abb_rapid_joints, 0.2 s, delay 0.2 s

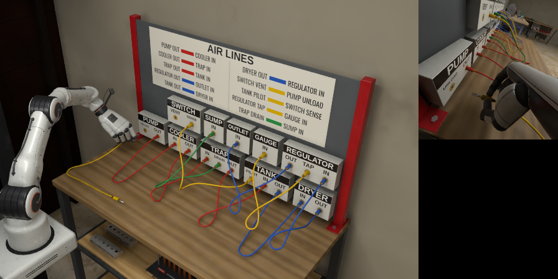R joints -30 47 68 -70 92 117, 748 193 64, 35 -3 -94, -6 -100 1, 0, tips 25 51 154, 26 80 156, 10 64 89, -14 61 79, -31 60 72. Torso joints 439. Base. Camera -508 -1279 1251, 67 52 -53, 62 -79 0
MoveAbsJ [-29.6,47.2,67.8,-70.0,92.1,117.2], vmax, fine, tool0;
g_MoveTo 0.0;
Set_thumb [25.0,51.0,154.1];
Set_index [25.9,79.5,156.2];
Set_middle [9.6,63.9,88.5];
Set_ring [-14.1,60.7,79.3];
Set_little [-31.1,59.7,72.2];
Set_torso [438.6];
Set_base [0.0,0.0,0.0];

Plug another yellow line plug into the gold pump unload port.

MoveAbsJ [-28.1,52.5,60.3,-70.6,90.2,116.8], vmax, fine, tool0;
Set_thumb [27.0,64.5,148.0];
Set_index [28.6,66.8,149.9];
Set_middle [9.6,63.9,88.4];
Set_ring [-14.2,60.3,79.0];
Set_little [-30.1,59.1,72.5];
